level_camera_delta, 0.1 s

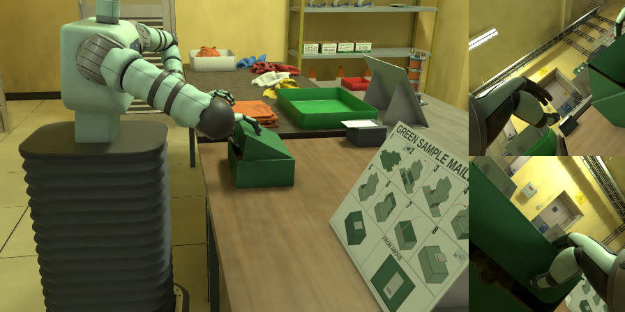R 41 433 1309, 56 83 7, 82 -56 10, 54, tips 13 6 105, 18 73 105, 3 73 105. L -19 414 1597, 85 49 -21, -47 87 11, 26, tips 13 -20 104, 18 -58 105, 3 -59 105. Base. Camera 564, 0 35 94, 100 0 0

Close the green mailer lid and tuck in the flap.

R498509500501500492485t501506500i500497500m500498500 L500500500500500500501t500500500i500500500m500500500 B500500500
